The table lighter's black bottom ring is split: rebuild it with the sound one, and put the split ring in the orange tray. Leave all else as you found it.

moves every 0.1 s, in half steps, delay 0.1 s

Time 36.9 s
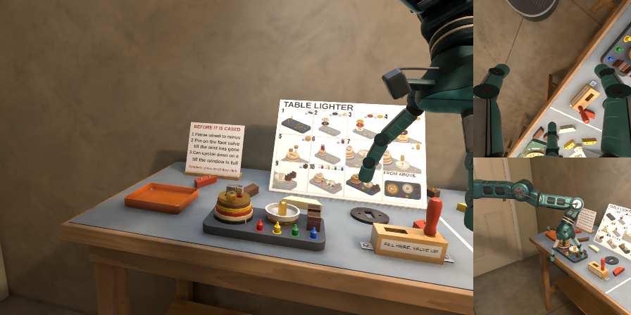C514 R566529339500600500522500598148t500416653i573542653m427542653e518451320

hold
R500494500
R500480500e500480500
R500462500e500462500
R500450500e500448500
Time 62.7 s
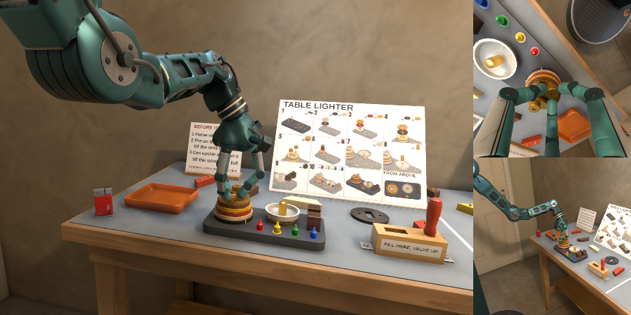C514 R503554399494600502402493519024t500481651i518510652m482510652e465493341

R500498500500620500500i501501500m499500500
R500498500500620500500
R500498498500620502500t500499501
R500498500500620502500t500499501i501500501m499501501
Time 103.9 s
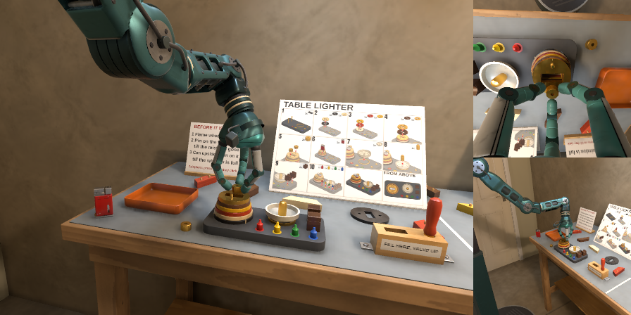C514 R506554410497600506443493582026t500478653i518510652m481511652e470485362

R500498502500620502500
R500498500500620500500
R500498500500620500500
R500498498500620502500
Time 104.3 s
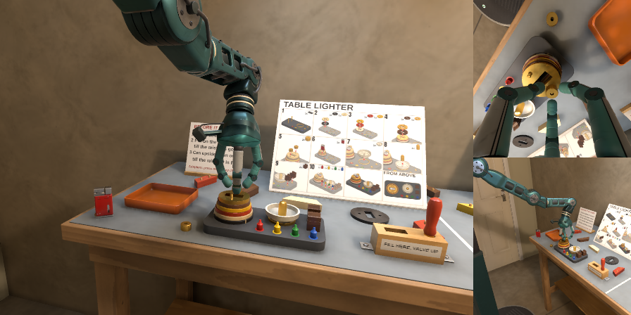C514 R506553410502600506524494597028t500477653i519511653m480511653e479473369

R500498500500620502500
R500500500500620500500
R502500502502620500500
R500502500502620500500
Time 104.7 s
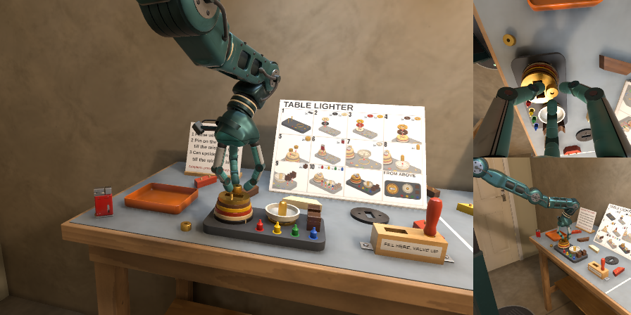C514 R506553410506600502588494547028t500477653i519511653m480511653e483476364

R502502500502620500500
R500502500502622500500
R500500500502620500500
R500500500502620500500
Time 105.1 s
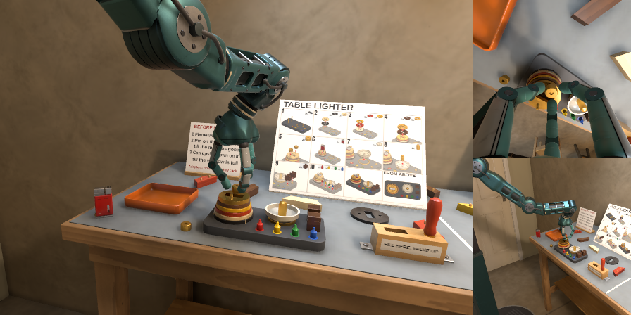C514 R506553410506600497593493465028t500477653i519511653m480511653e479488353

R500502500502620500500
R500504500500620500500
R500504498500620500500
R500504500500620500500
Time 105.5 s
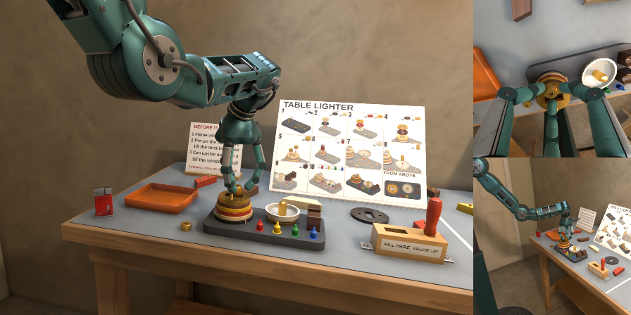C514 R506554410502600493535493407028t500477653i519511653m480511653e472497344

R500504500502612498500
R500502502502572498500
R498500500500530498500
hold
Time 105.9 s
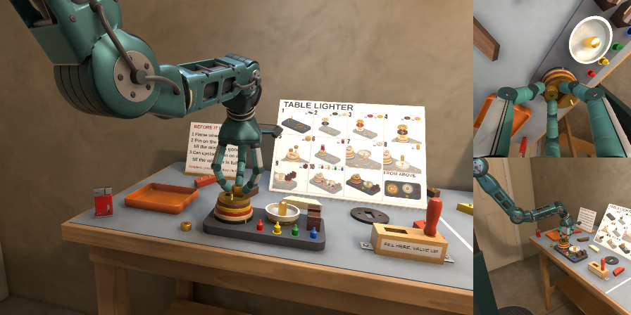C514 R506554410499600494483494402028t500477653i519511653m480511653e467500341

hold
R500500500500498500500t500503500i497498500m503498500
Rt500505500i495497500m505497500
Rt500505500
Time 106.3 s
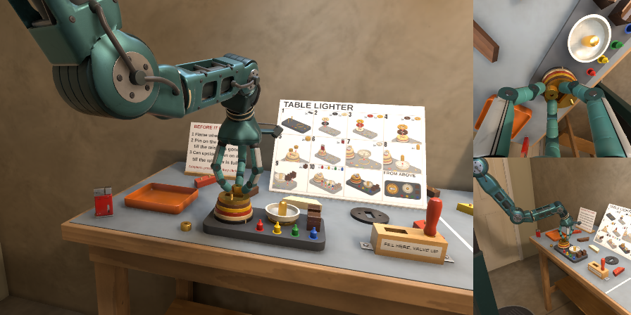C514 R506554410499600494483494402023t500480653i517510653m483510653e467500341

Rt500502499i497498498m503498498
R500500500500492500500t500505497i493496496m507496496
R500500500500452500500t500508496i490494494m511494494
R500500500498408500500t500508496
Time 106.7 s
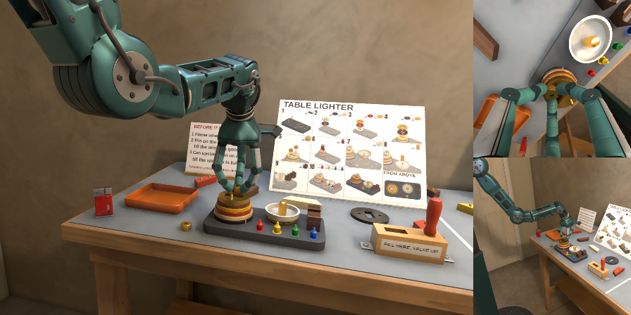C514 R506554410499600494488494401018t500482652i514508652m485509652e467500341

R500500500500384500500t500509496i490494495m510494495
R500498500500380500500t500510496i489493494m511493494
R500498498500380502500t500511495i487493493m513492493
R500500498500378500500
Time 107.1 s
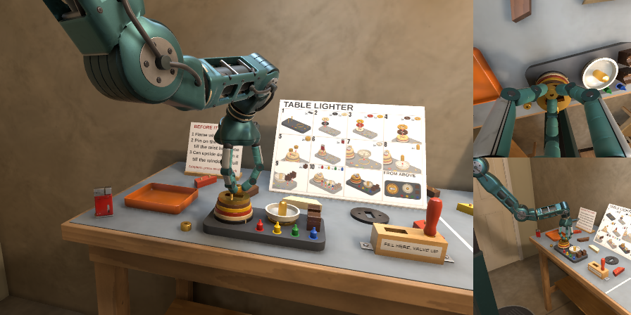C514 R506554410505600495570493429017t500482652i514508651m486508651e476493348

R500500498500378500500
R500498498500378500500
R500498498500380500500
R500500498498380500500
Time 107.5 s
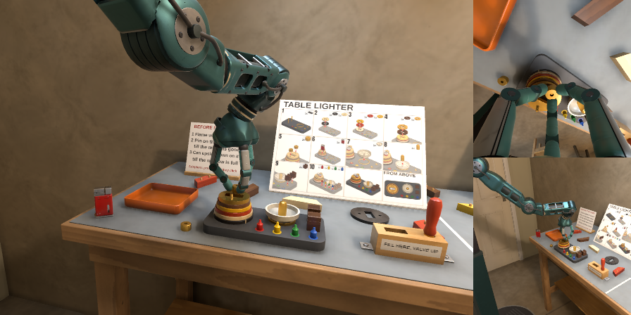C514 R506554410507600501600493496016t500482652i514508651m486508651e481486355

R500500498498380500500
R498498498498378498500
R498498498500378498500
R500500498498378500500
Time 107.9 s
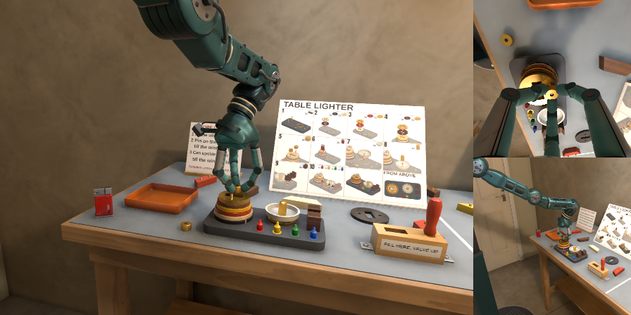C514 R506554410504600506560492579016t500483651i514508651m486508651e482473367

R500500498498380500500
R500500498498378498500
R500500498500378498500
R500500498498378498500
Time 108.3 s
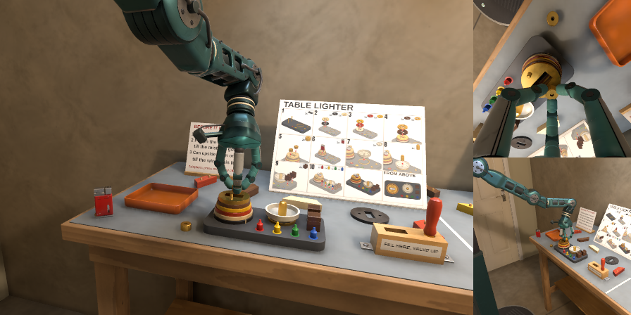C514 R506554410498600507480493598016t500483651i514508651m486508652e475479366

R500500498498380498500
R500500498500380498500
R502500498500378498500
R502500498500378498500
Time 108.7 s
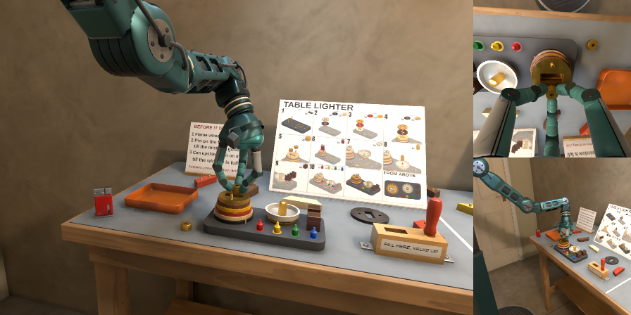C514 R506554410494600503413494549016t500483651i514508651m486508652e467490357

R502500498500378500500
R502500498502378500500i488491493
R500500498502378500500i488492493
R502500500504386501500i488492493
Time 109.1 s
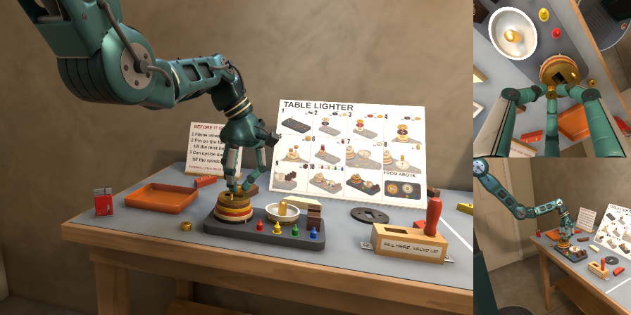C514 R506554410494600497406493467016t500483651i514508651m486508652e464498347

R502500500504426501500i488492493
Ri488492493
R502500500502494500500i488492493
Ri489492493
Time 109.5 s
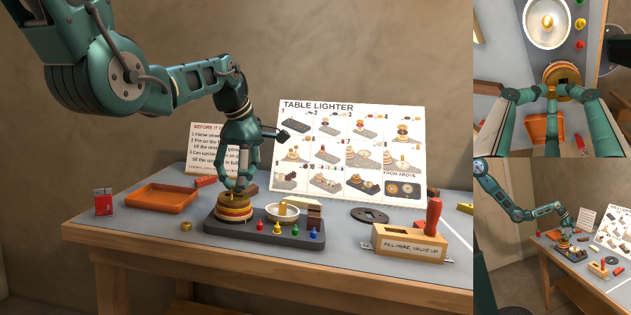C514 R506554410495600496422494438016t500483651i514508651m486508652e464500343

Ri488492493
R502500500502502500500t500508497i491494496m510494495
R502500500502504500500t500503499i497498499m503498499
R502500500502506502500t500499500i501500500m499500500
R502500500502508502500t500499500i501501500
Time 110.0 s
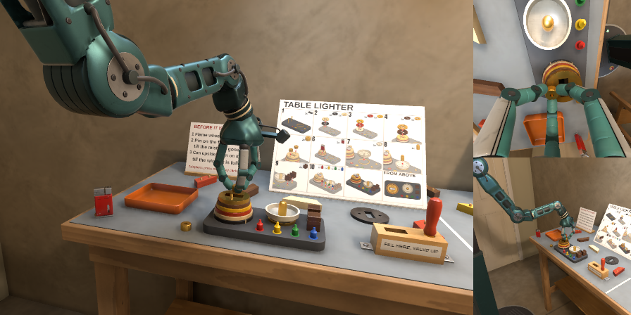C514 R506554410496600496421494438018t500482652i514508652m485509652e464500343

R502500500500518502500t500498500i502501500m499501500
R500500500500554500500t500498500i502501500m499501500
R500498502500592500500m499500499
R500498502500616500500
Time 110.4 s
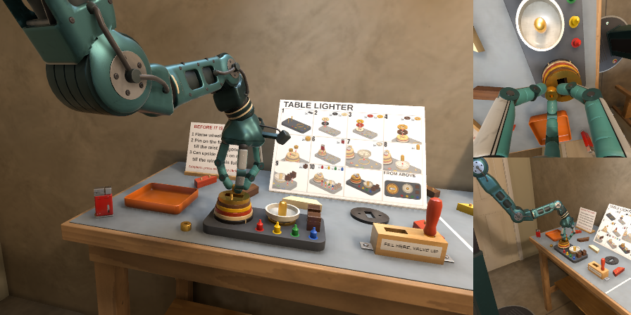C514 R506554410494600497408494461023t500480652i516509652m482510653e464498346

R500496502500620500500
R500496500500620500500
R500496502500620500500
R500498502500620500500
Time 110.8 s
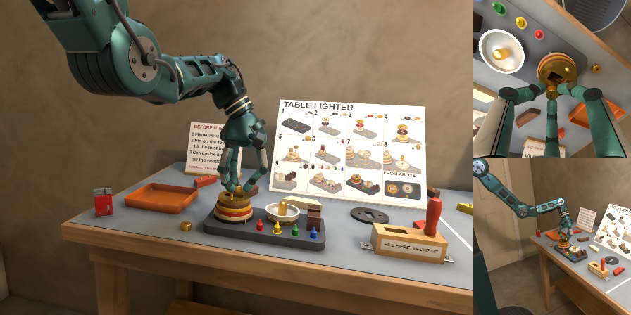C514 R506554410494600503410493542024t500479652i517510652m482510652e467491357

R500498500498620502500i502501500m499501500
R500498500498620502500t500499500
R500498500500620502500
R500500500500620500500t500499500i501501500
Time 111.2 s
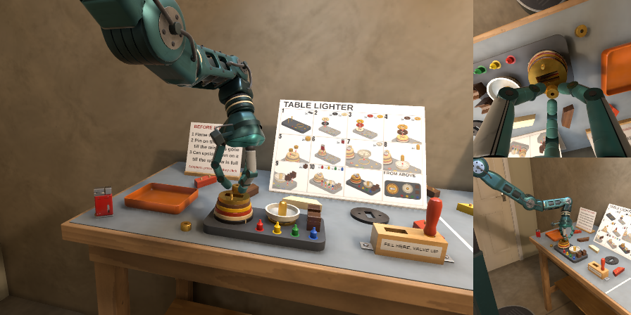C514 R506553410498600506472494596026t500479652i518510652m481511652e475479366

R500500500500620500500m499500501
R500498498500620502500t500499501
R500498498500620502500i501501501
R500500500500620502500t500499500
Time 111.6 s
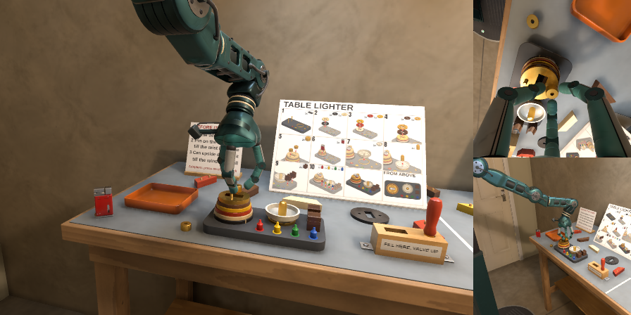C514 R506553410504600505553494585028t500478652i519511652m480511653e482471369

R500500502502622500500
R500500500502622500500
R500500500502620500500
R502500500502620500500
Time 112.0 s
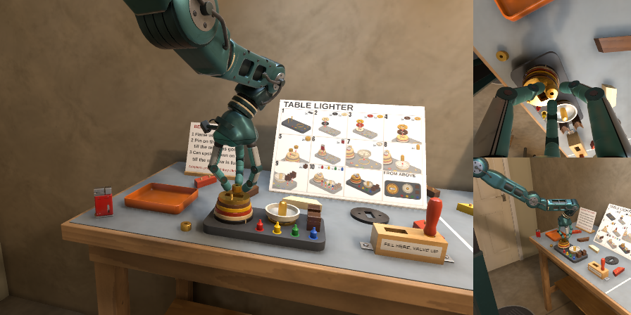C514 R506553410507600501598493516029t500477652i520512653m480511653e482482359

R500502500502618500500
R500502498502620502500
R500504498500620502500
R500504500500620500500
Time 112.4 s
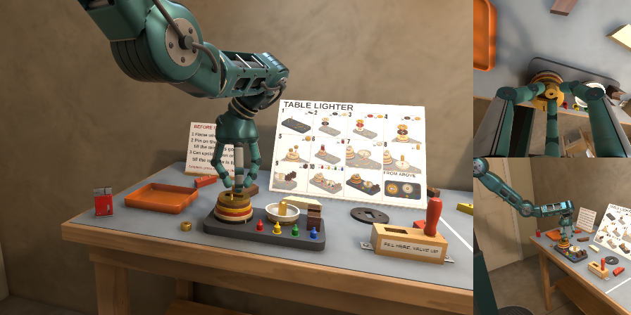C514 R506553410504600496578494437029t500477652i520512653m480511653e476493348

R498504500500620498500
R498502500500620498500
R500502500502612500500
R500502502502572500500
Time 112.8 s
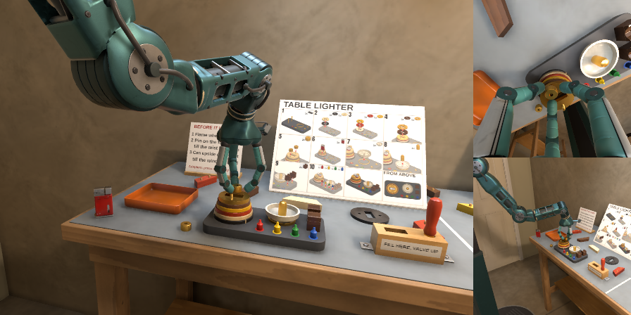C514 R506554410500600493505493400029t500477652i520512653m480511653e469499342

R500502500500530498500
R500500500
hold
Rt500502500i497498500m503498500
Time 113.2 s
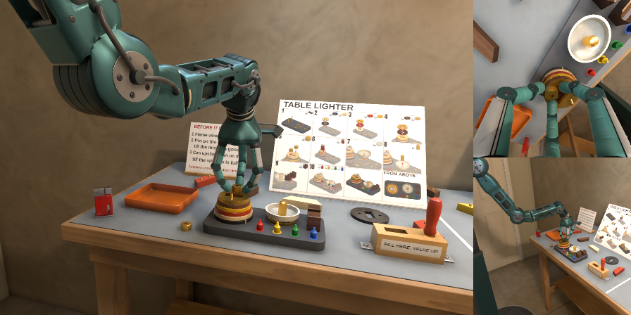C514 R506554410499600494482494402029t500477652i520512653m480511653e467500341

Rt500504500i495497500m505497500
Ri495497500
Rt500504501m503498500
Rt500501499i497498498m503498498
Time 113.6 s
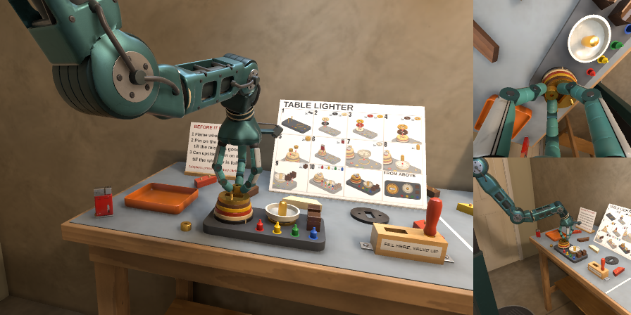C514 R506554410499600494483494402020t500481653i515509653m484509653e467500341

Rt500504498i493496496m508496496
Rt500507496i490494494m511494494
Ri491495495
R500498500500492500500t500506497
R500498500500452500500
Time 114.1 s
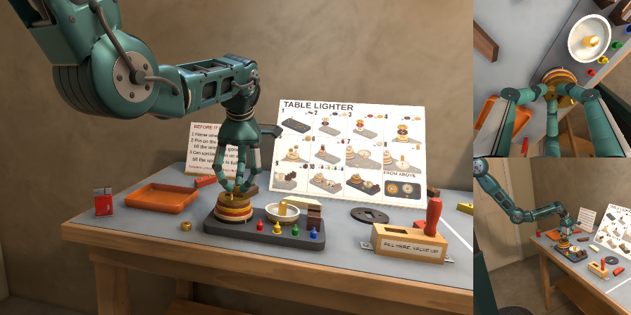C514 R506554410499600494483494402017t500482651i514508652m485509652e467500341

R500500500500408500500
R500500500500384500500
R498498500500380502500t500508497i490494495m511493494
R498498500500378502500t500509496i488493494m513492493
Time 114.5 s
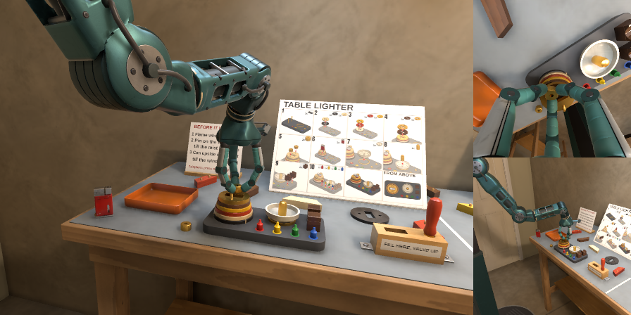C514 R506554410503600494544493410017t500482651i514508652m485508652e474495346

R500500500500378500500i488493493
R498500498500378500500
R498498498500378500500
R498498498500380500500
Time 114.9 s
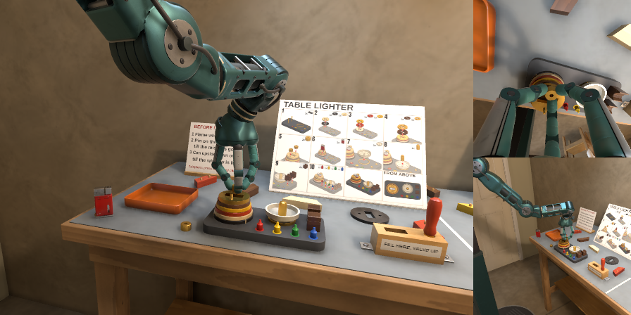C514 R506554410507600498593493465017t500482651i513508651m486508652e479488353

R500500498500380500500
R500498498500380500500
R500498498500378498500
R500498498498378498500
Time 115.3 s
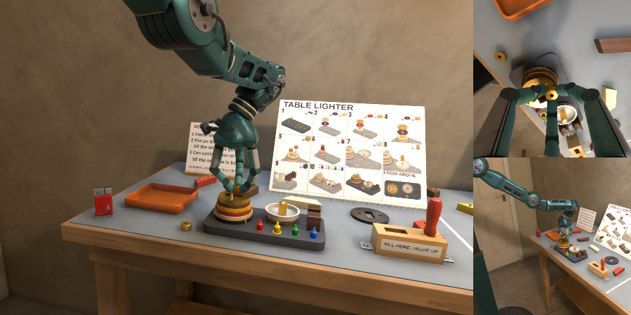C514 R506554410505600505583493556017t500482651i514508651m486508652e483474366

R500498498498378498500
R500498498498378498500
R500500498500380498500
R500498498498380498500
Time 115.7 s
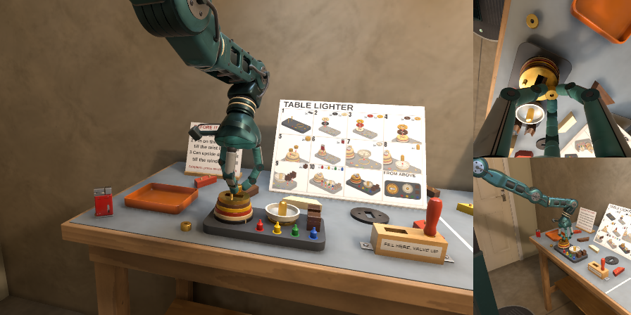C514 R506554410501600507511493599017t500482651i514508651m486508652e477476367

R502498498498378498500
R502500498498378498500
R502500498500378498500
R502498498500378498500
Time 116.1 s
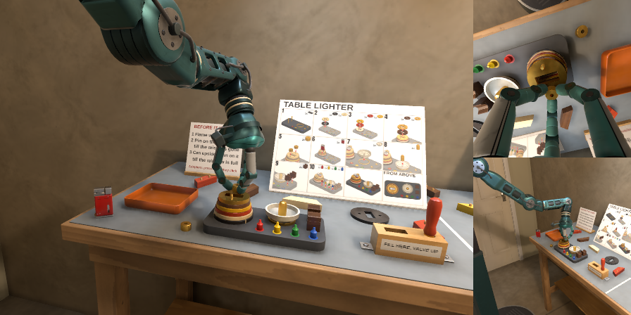C514 R506554410495600505433493574017t500483651i514508651m486508652e469488360

R502498498500378498500
R502500500500380500500
R502500500500378500500
R502498500502378500500
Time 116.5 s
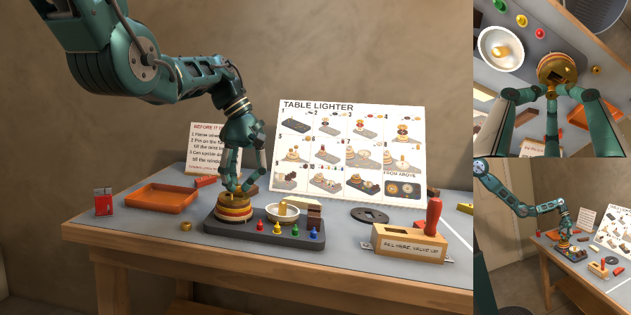C514 R506554410493600499400493499017t500483651i514508651m486508652e464497349

R502498500502386500500t500509496i488492494m513491492
R502498500502426498500
hold
hold
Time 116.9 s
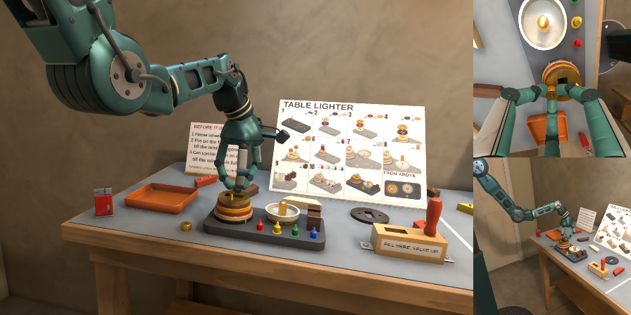C514 R506554410496600495421494438017t500483651i513508652m485508652e464500343

R502498500502500502500
hold
hold
R502500502502504502500t500507497i492494495m510493494
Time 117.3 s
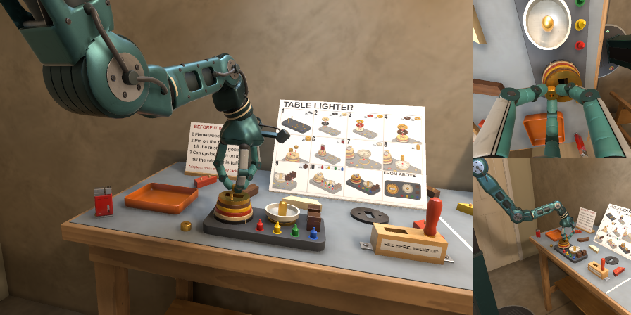C514 R506554410496600496422494438016t500483651i513508652m485508652e464500343

R502500502502506502500t500502499i497498498m504498498
R502498502500508502500t500499500i501500500m499500500
R502498502500518502500t500498500
R500498502500554502500t500498500i502501500m499501500
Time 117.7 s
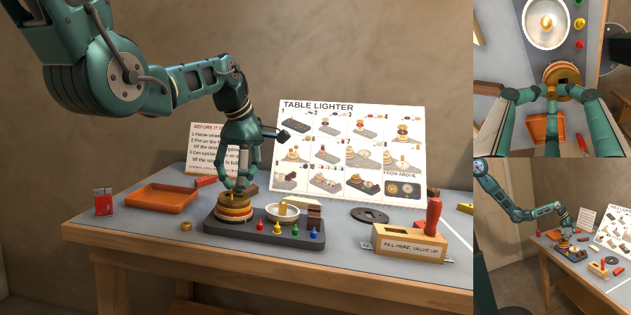C514 R506554410495600496420494441020t500482651i514508652m483510653e464499344

R500498500500594502500t500497500i502501500m499501500
R500498500500616500500t500499500
R500498502500620500500m499500499
R498498502500620500500t500501500
